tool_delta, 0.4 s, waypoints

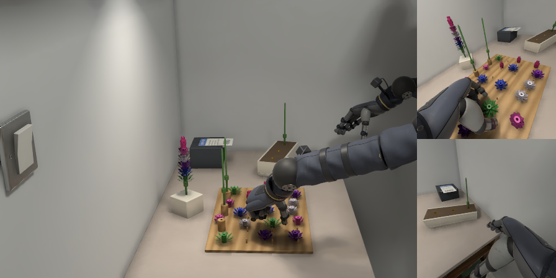R 441 548 1706, -45 86 -22, -49 -3 87, 96, tips 15 -12 123, 21 106 124, 4 106 125, -13 107 122, -28 104 102. L 133 614 1256, 26 91 33, 79 0 -61, 34, tips 15 -13 125, 15 -81 126, 6 -44 74, -10 -40 66, -21 -39 60. Camera 652, -1 30 95, 100 5 0

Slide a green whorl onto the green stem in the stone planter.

R500500500500500500500t500500500i500500500 L495500511500500500501t500500500i500500500m500500499l499500500
